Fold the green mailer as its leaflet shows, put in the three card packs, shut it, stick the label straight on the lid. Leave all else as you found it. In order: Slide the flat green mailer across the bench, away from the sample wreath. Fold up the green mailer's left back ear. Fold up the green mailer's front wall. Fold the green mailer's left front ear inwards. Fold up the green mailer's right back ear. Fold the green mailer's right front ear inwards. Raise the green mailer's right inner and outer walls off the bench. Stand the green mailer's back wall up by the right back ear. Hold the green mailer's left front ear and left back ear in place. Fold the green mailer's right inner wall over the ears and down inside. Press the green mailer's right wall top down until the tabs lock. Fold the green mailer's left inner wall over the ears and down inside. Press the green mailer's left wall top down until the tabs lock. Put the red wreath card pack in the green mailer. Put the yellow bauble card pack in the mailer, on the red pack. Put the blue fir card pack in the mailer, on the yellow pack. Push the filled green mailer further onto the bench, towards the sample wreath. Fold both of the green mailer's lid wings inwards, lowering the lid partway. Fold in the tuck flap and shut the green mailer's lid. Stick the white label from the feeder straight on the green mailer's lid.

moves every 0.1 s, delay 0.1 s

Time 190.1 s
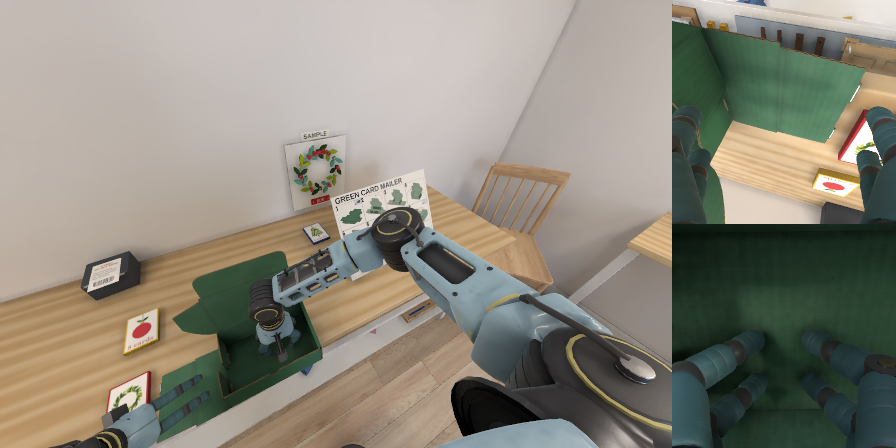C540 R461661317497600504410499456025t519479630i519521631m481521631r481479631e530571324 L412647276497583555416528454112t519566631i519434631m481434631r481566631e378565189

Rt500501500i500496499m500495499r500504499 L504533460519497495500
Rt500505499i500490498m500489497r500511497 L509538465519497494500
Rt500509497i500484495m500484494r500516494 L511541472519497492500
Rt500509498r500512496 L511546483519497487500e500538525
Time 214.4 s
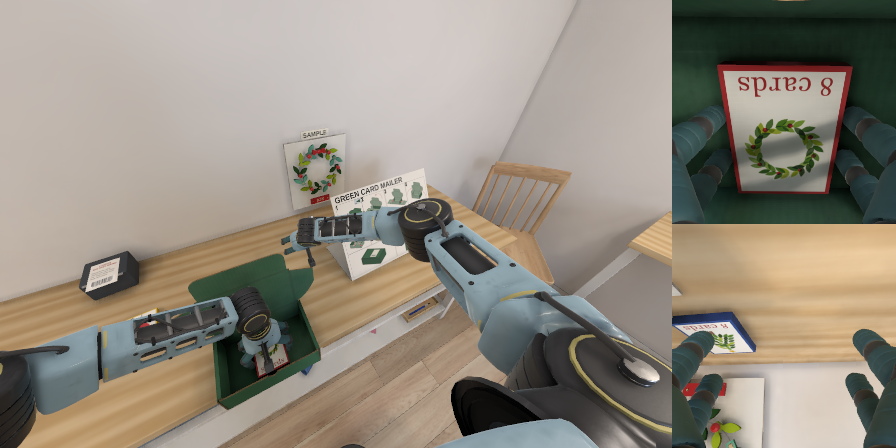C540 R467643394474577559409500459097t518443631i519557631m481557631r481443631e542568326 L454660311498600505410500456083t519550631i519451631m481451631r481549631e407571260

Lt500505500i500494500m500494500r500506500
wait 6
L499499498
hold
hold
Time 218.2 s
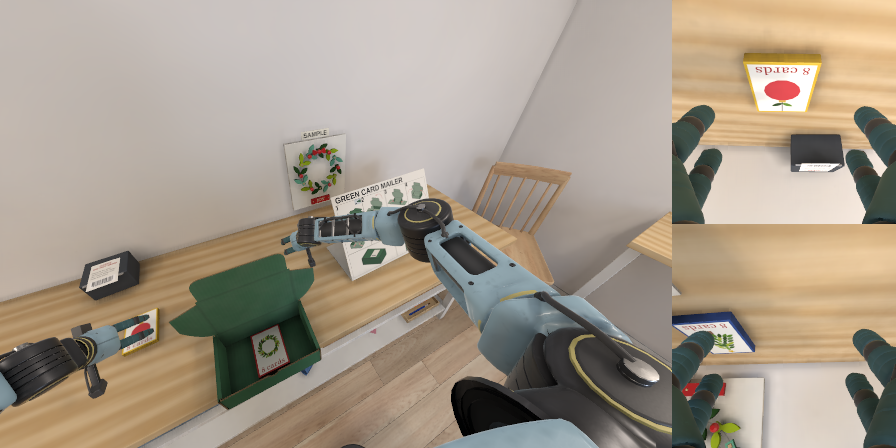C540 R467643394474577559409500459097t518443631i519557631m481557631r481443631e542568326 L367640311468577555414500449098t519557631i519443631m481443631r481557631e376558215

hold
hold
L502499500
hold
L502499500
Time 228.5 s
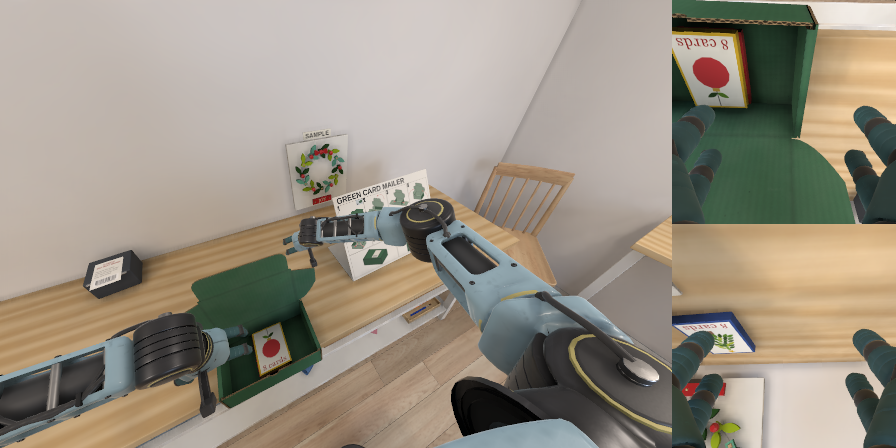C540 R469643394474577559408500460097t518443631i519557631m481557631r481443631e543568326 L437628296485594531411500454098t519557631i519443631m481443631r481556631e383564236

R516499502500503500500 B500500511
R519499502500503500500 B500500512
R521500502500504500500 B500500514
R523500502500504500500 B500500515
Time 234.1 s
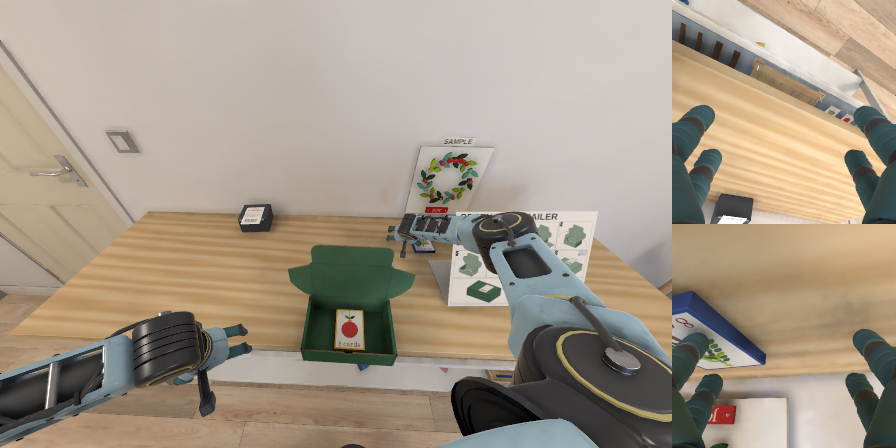C540 R566656414518578560404501528101t517439630i519557631m481557631r481443631e576571320 L437627297485594531411500454098t519557631i519443631m481443631r481556631e383564237

R469501476491498504500t502506501
R470501471491498503500
R472499469491498503500t499500500
R474499469492498503500
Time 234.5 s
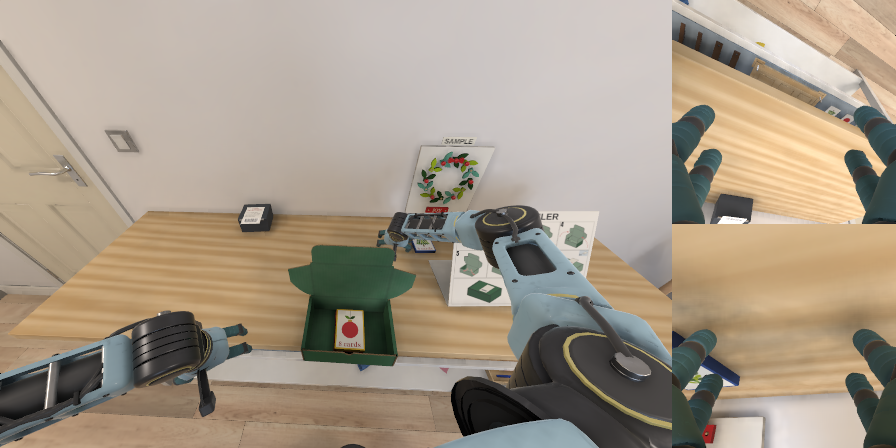C540 R555657406514585551403501525095t519445631i519557631m481557631r481443631e576568320 L437627296485594531411500454098t519557631i519443631m481443631r481556631e383563236

R479499475494499502500
R484498483t500499500
R490494491
R496489495499499500500
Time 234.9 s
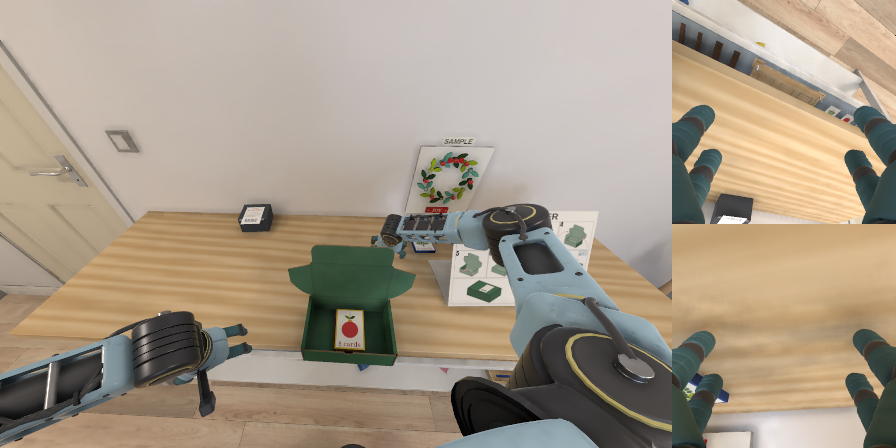C540 R548657398512588546403500524097t518443631i519557631m481557631r481443631e578566320 L437627296485594531411500454098t519557631i519443631m481443631r481556631e383563236

R503482497499495500500
R509478496498490500500
R519480494498487501500
R528485492497486501500
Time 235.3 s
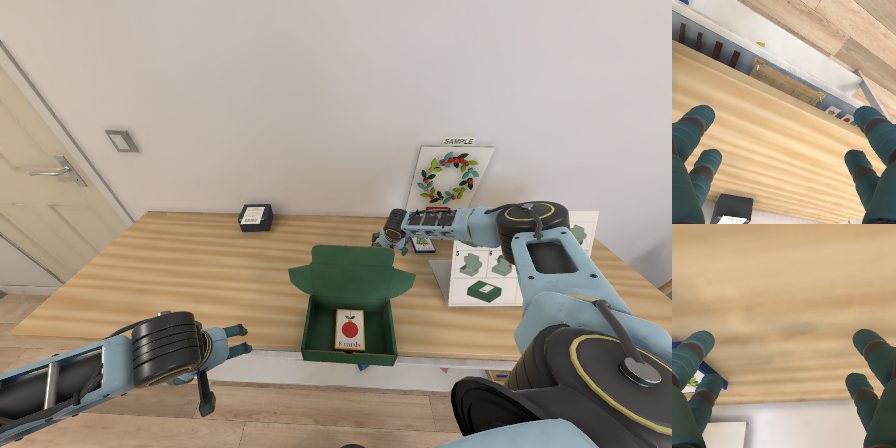C540 R549651397508589545401501517097t518443631i519557631m481557631r481443631e582564318 L437627296485594531411500454098t519557631i519443631m481443631r481556631e383563236

R533489491497486501500
R533491491497486500500
R523494493
hold
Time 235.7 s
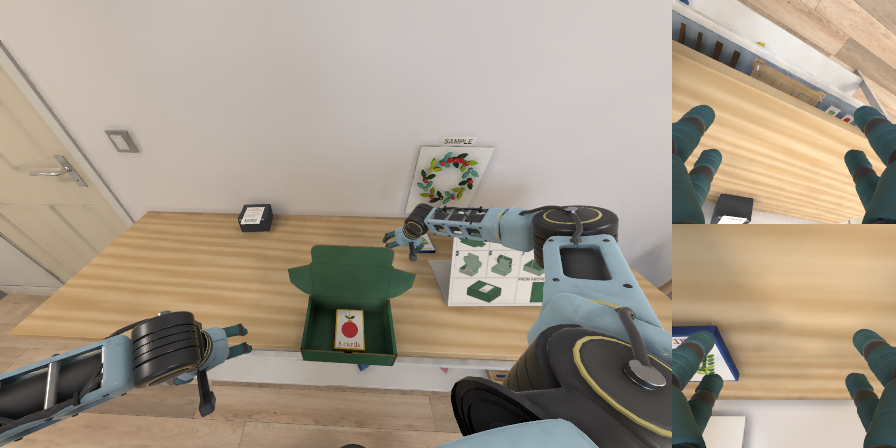C540 R560647394500590543400500500097t518443631i519557631m481557631r481443631e592561312 L437627296485594531411500454098t519557631i519443631m481443631r481556631e383563236

R502498498500499500500
hold
hold
hold
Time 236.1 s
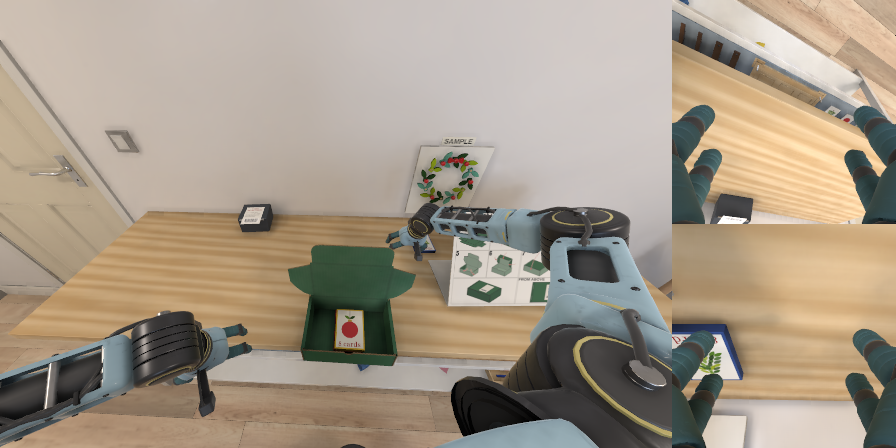C540 R562647394499591542400500498097t518443631i519557631m481557631r481443631e594561310 L437627296485594531411500454098t519557631i519443631m481443631r481556631e383563236

hold
R500499498
hold
R499498498
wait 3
R505501510505505499500
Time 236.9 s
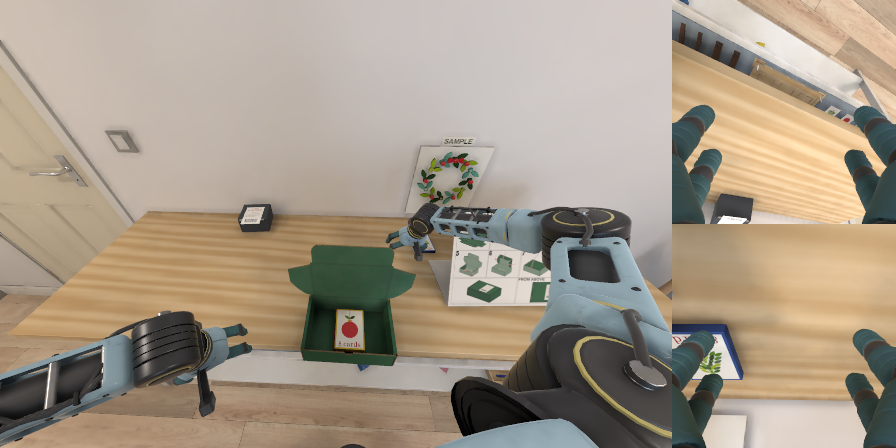C540 R562646394499591542400500498097t518443631i519557631m481557631r481443631e594561310 L437627296485594531411500454098t519557631i519443631m481443631r481556631e383563236

R511503521510511499500e488501510
R515504529513515498500e483503513
R516504531514516498500
R516505532515516498500
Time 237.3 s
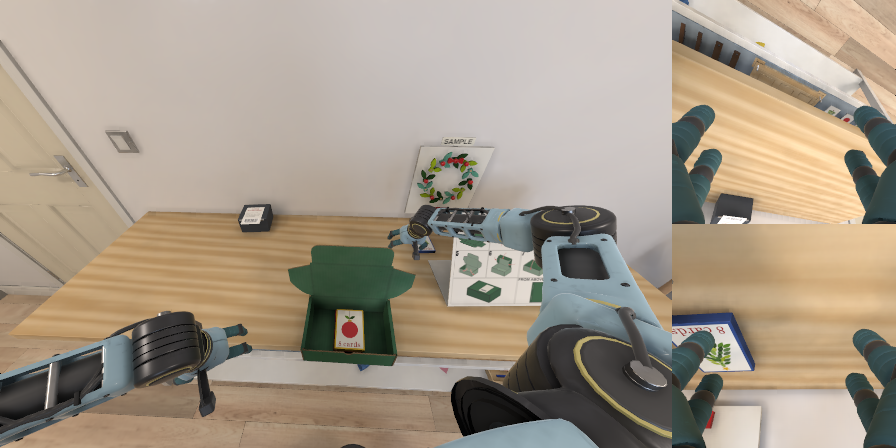C540 R565648400505587550400501508097t518443631i519557631m481557631r481443631e591562313 L437627297484594531411500454098t519557631i519443631m481443631r481556631e383564236

R517507532514515498500
R516512529511511499500
R514518523507507499500
R508518513504504499500
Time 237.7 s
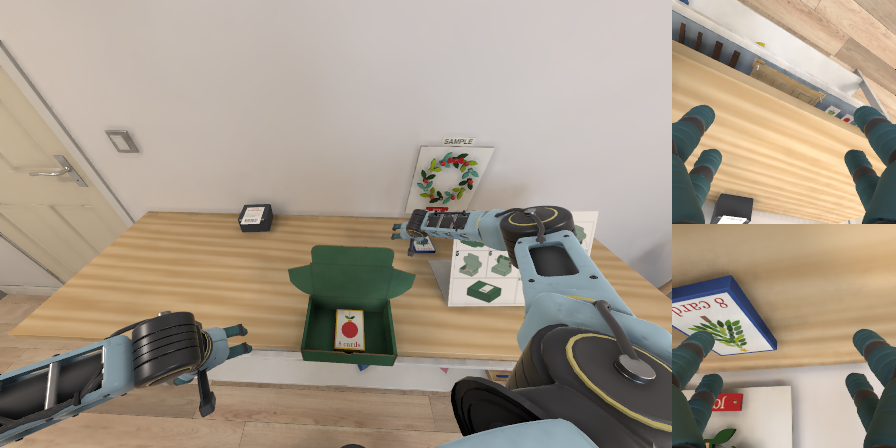C540 R571651412516578561403500526097t518443631i519557631m481557631r481443631e583566317 L437627296485594531411500454098t519557631i519443631m481443631r481556631e383564236

R504515505
R501508500
hold
hold
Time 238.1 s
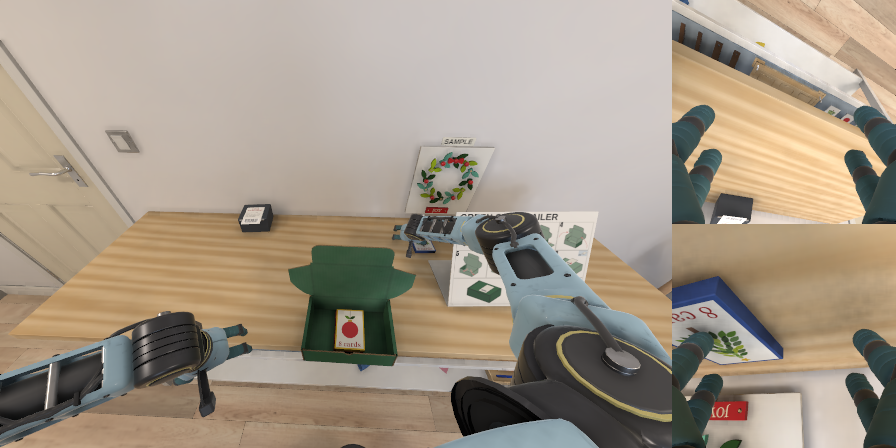C540 R574656416520576563404501529098t517442631i519557631m481557631r481443631e577571320 L437627297485594531411500454098t519557631i519443631m481443631r481556631e383564237

Rt502501500
hold
R501501500t503495501i500506500m500506500r500494500
R501493499502505501500t503490500i500509500m500509500r500491500
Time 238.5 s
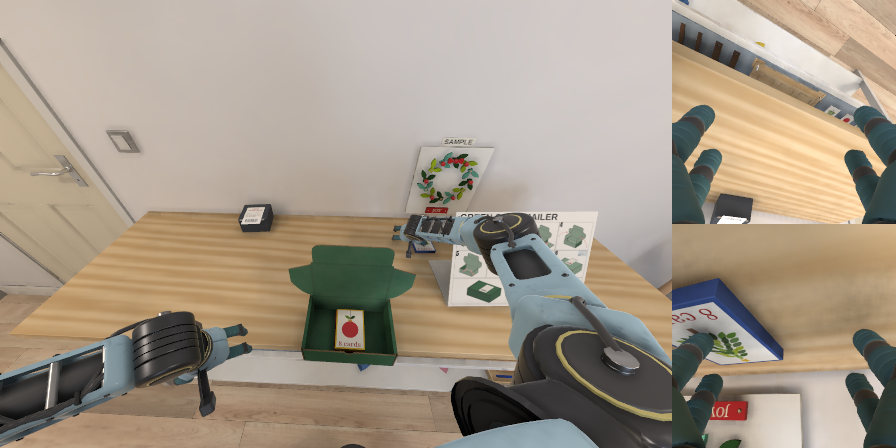C540 R574656416520575562404502529098t517442631i519557631m481557631r481443631e577571320 L437627297485594531411500454098t519557631i519443631m481443631r481556631e383564237

R504484499503511501500t503490500m500508500r500492500
R510478499504515500500
R517478498504516499500t499500500
R522481498504516498500
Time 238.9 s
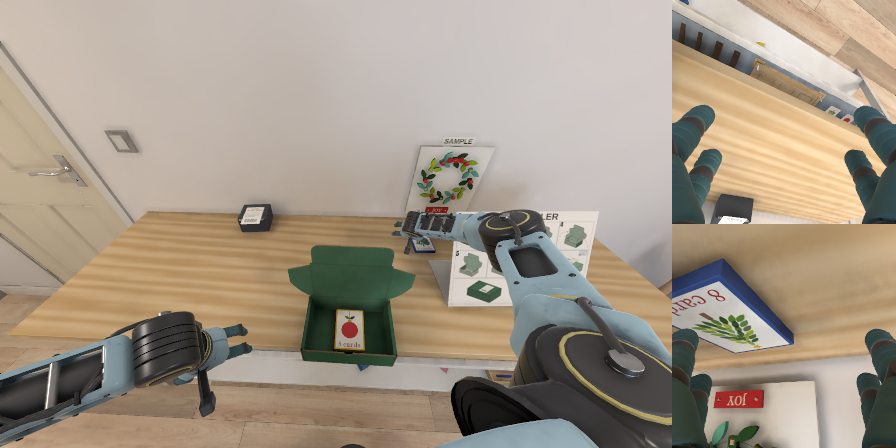C540 R576651416528574562409501541111t520432631i519566631m481566631r481434631e578569319 L437627296484594531411500454098t519557631i519443631m481443631r481556631e383563236

R524485498504515499500t499502500
R518490498503510499500
hold
hold
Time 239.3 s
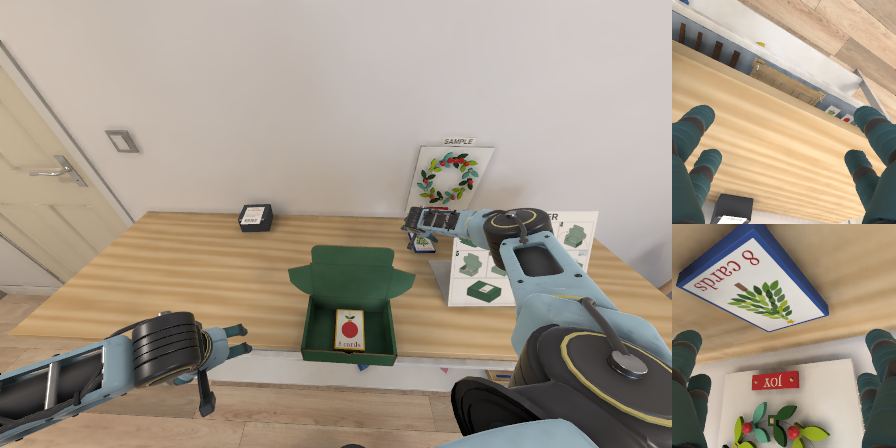C540 R583647415539571559416500555111t519434631i519566631m481566631r481434631e579568319 L437627296485594531411500454098t519557631i519443631m481443631r481556631e383563236

R499498499500501500500
hold
R499499498
R500499498
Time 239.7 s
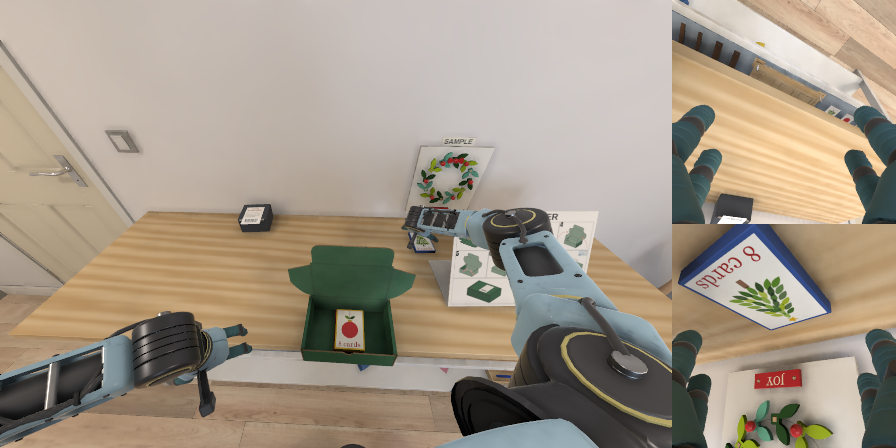C540 R584646416539571559417500556111t519434631i519566631m481566631r481434631e579568319 L437627296485594531411500454098t519557631i519443631m481443631r481556631e383563236

L500502499
Re500501501 L500505499e500506500
R500498499e503504500 L500510498e500511500
Re506507499 L499514498e500516500
Re507510498 L499518499e500519500
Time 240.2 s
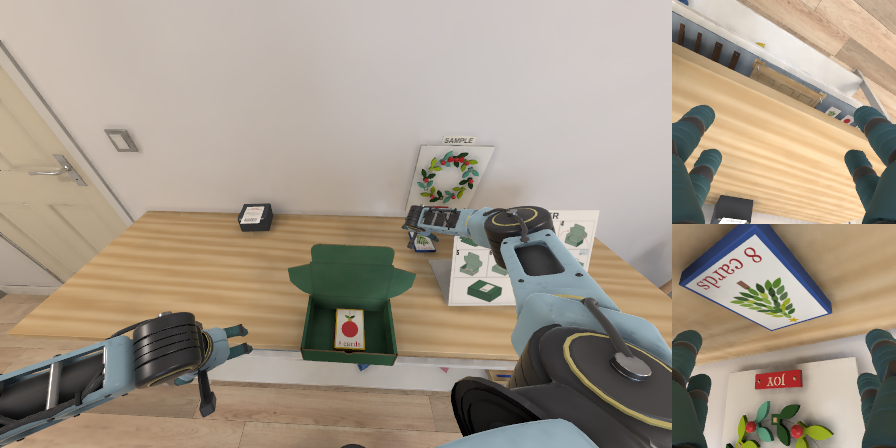C540 R584645416539571559417500556111t519434631i519566631m481566631r481434631e580567319 L437627296485594531411500454098t519557631i519443631m481443631r481556631e383564236

Re508512497 L499521499e500521500
Re508513497 L500522499e500523500
Re508515497 L500523498e500524500
Re507515497 L500522499e500523500
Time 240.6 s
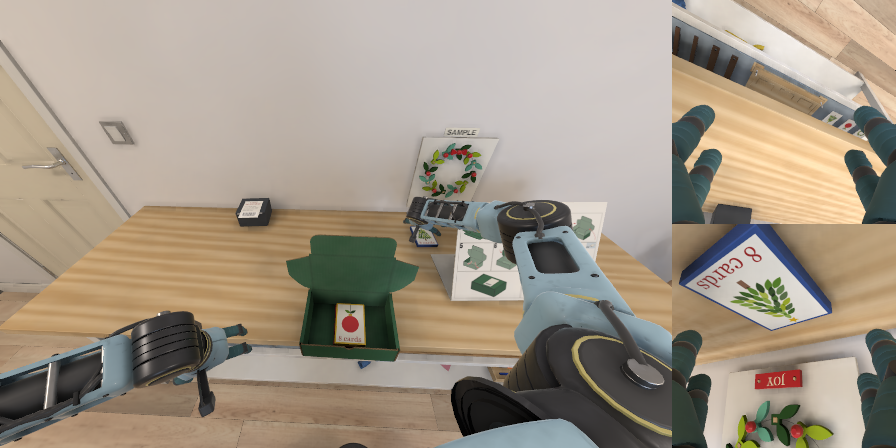C540 R584637416539571559417500556111t519434631i519566631m481566631r481434631e583563318 L437627296485594531411500454098t519557631i519443631m481443631r481556631e383563236

Re506514497 L500520499e500521500
Re504512498 L500518499e500518500
R499500498e503510499 L500515498e500515500
Re501508499 L499510498e500511500
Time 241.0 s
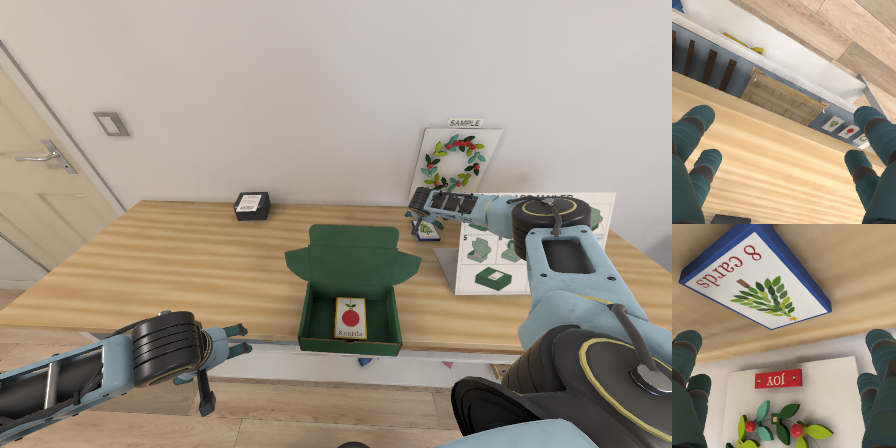C540 R584629416539571559417500556111t519434631i519566631m481566631r481434631e586560316 L437627296485594531411500454098t519557631i519443631m481443631r481556631e383563236

L499505499
hold
hold
R500499499
